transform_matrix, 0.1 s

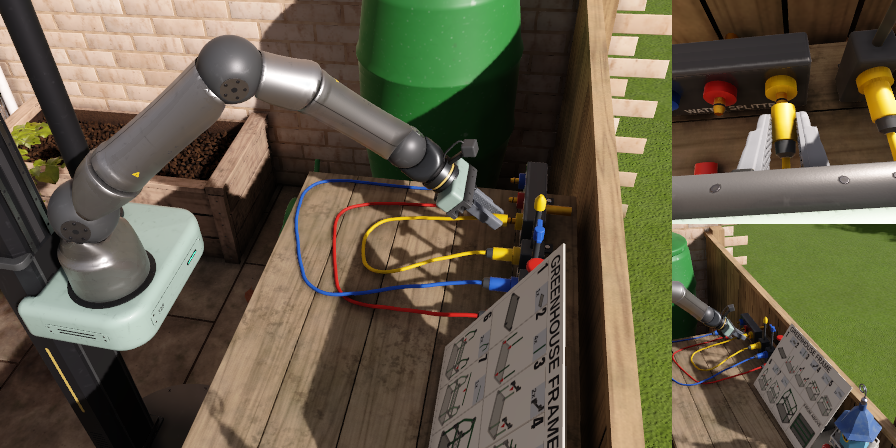R 723 256 921, 76 0 -65, 1 -100 0, 22. Base. Camera 735 -715 1754, -24 71 -66, 96 26 -8
matrix: 0.645 0.008 0.764 0.723 0.007 -1.000 0.004 0.256 0.764 0.002 -0.645 0.921; gripper: 0.022
base: 0.000 0.000 0.000

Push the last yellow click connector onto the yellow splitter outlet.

matrix: 0.645 0.009 0.764 0.735 0.007 -1.000 0.006 0.256 0.764 0.002 -0.645 0.921; gripper: 0.000
